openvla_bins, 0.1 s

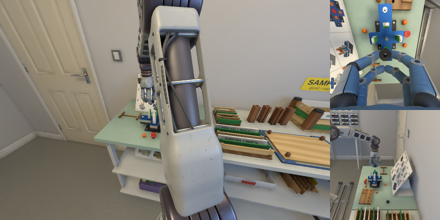R -96 -56 710, 1 86 52, -23 50 -83, 21, tips 18 -18 147, 18 20 147, -18 5 143, -18 -7 143. Base. Head -52 31. Camera 511, 0 -86 -51

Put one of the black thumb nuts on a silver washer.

115 136 133 128 117 122 11 128 127 128 128 128 128 128 128 128 128 127 128 128 128 128 128 128
